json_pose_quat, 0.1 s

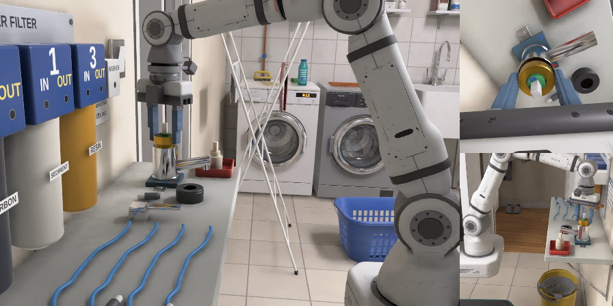R 565 -180 105, 0 0 -100, -89 45 0, 48. Camera 424 739 311, 0 -97 -25, -100 -1 3
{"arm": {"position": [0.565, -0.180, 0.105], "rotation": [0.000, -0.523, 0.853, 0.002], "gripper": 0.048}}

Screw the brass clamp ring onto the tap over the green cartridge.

{"arm": {"position": [0.566, -0.180, 0.103], "gripper": 0.038}}
